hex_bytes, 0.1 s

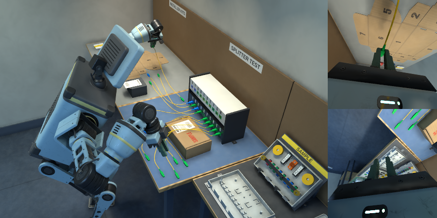R 6 877 863, 38 92 -8, 23 -1 97, 19. L -84 967 2060, -17 89 42, -92 0 -39, 11. Base. Camera 1149, 0 61 80, 100 0 0

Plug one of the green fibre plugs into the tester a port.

800800800800800800D2E8AA82471D800800800FFF800800800
